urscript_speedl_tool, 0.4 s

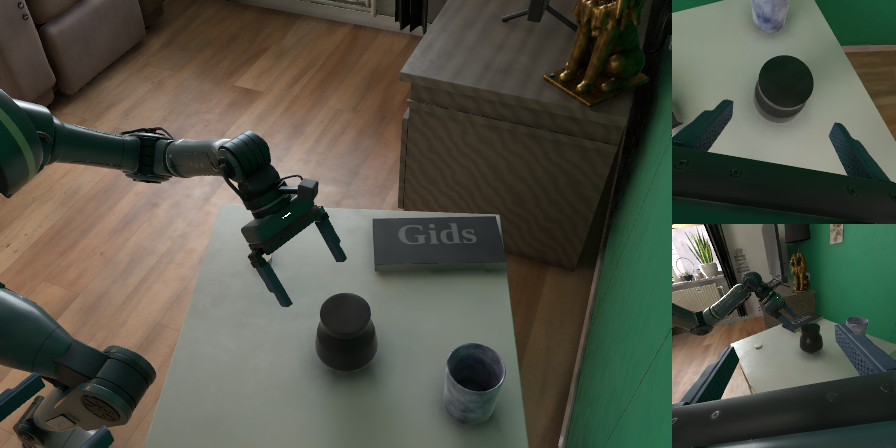R -305 609 338, 59 7 81, 81 -8 -58, 110. L -61 753 641, 44 79 -42, -68 -2 -74, 110. Camera 1357, -2 71 71, 100 3 0

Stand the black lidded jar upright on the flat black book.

speedl(in_tool([0.000, 0.000, 0.000, 0.00, 0.00, 0.00]), a=5) # right
rq_move(0) # right
speedl(in_tool([0.015, 0.008, 0.019, 0.02, -0.10, -0.03]), a=5) # left
rq_move(0) # left
